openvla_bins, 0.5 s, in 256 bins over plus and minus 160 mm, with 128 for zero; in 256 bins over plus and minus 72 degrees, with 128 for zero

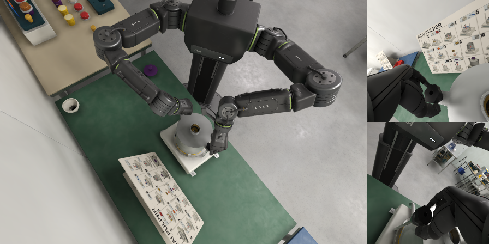R -5 -50 898, -8 36 93, 89 -39 22, 27, tips 12 12 105, 12 66 105, 6 37 62, -8 34 55, -18 32 50. L 115 101 846, -7 36 93, 15 -92 37, 27, tips 13 -12 104, 12 -67 106, 5 -37 62, -8 -33 54, -18 -33 48. Base. Camera 1844, 7 -36 -93

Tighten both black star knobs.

128 128 128 127 135 146 52 129 132 128 128 121 128 128 128 128 128 128 128 128 128 128 127 128 128 127 135 146 69 128 127 128 128 133 128 128 128 128 128 128 129 128 128 129 128 128 128
